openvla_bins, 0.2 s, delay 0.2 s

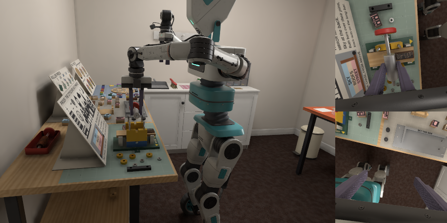R -20 -307 1366, -5 95 31, -29 -31 91, 128. L -144 4 1020, -5 95 30, 98 -2 22, 29. Base. Camera 1327, 5 -95 -31

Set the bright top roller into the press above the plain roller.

128 128 128 128 128 128 255 128 145 134 128 128 128 0 128 128 128
